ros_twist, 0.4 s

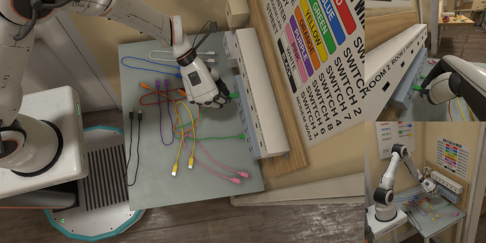R 679 53 123, 60 -7 -79, -15 -99 -2, 0, tips 21 56 176, 23 79 178, 9 62 101, -14 58 89, -30 56 81. Camera 450 -270 920, 7 32 -95, 97 -24 -1

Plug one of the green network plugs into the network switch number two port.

twist: {linear: {x: -0.002, y: 0.000, z: 0.000}, angular: {x: 0.00, y: 0.00, z: 0.00}}
gripper: {position: 0.005}
thumb: {thumb_x: 0.001, thumb_y: -0.013, thumb_z: 0.002}
index: {index_x: -0.003, index_y: 0.016, index_z: 0.003}
middle: {middle_x: 0.000, middle_y: 0.000, middle_z: 0.004}
ring: {ring_x: 0.000, ring_y: -0.003, ring_z: 0.005}
little: {little_x: 0.003, little_y: -0.003, little_z: 0.005}
